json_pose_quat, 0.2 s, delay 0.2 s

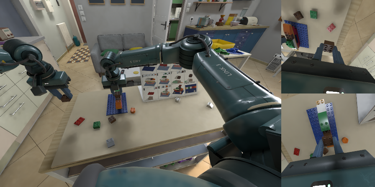R 562 -82 137, 21 -4 -98, -22 -98 -1, 30. L 551 146 203, 20 -6 -98, 24 97 -1, 30. Base. Head -23 40. Camera 108 -33 504, 70 -30 -64, -39 -92 0
{"right": {"position": [0.562, -0.082, 0.137], "rotation": [0.008, 0.988, -0.109, 0.108], "gripper": 0.030}, "left": {"position": [0.551, 0.146, 0.203], "rotation": [0.105, 0.119, 0.987, -0.016], "gripper": 0.030}, "base": [0.000, 0.000, 0.000], "head": [-0.400, 0.701]}

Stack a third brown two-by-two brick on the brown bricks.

{"right": {"position": [0.563, -0.079, 0.119], "rotation": [0.007, 0.988, -0.110, 0.108], "gripper": 0.000}, "left": {"gripper": 0.000}}
